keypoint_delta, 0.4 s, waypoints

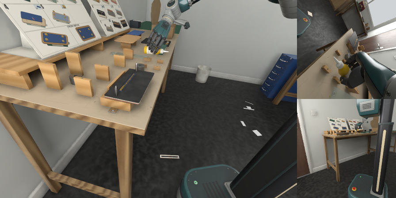R 51 204 746, -39 92 4, -15 -2 -99, 34, tips 16 22 124, 22 70 125, 4 71 125, -12 67 121, -28 67 109. Base. Camera 1075, 5 57 82, 100 -8 0

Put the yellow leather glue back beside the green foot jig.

R482477539522513454510499490t499513497i500491498m500497499r499498500l500500500 B500500500
